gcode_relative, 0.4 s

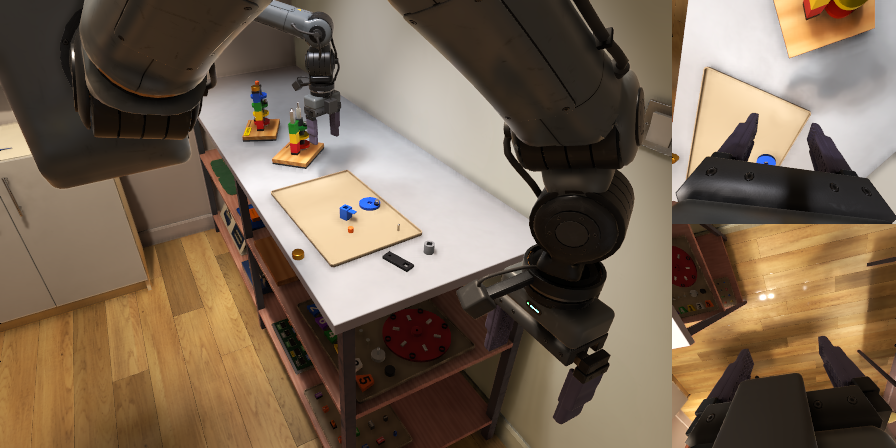R 346 -524 259, 0 0 -100, 0 -100 0, 94. L 514 409 142, 0 0 -100, 96 28 0, 69. Base. Camera 23 -733 686, 34 75 -57, 90 -43 -3

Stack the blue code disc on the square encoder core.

T2 G91 G1 X12.4 Y-64.5 Z-27.2 A0.2 B0.1 C15.8 S69.1
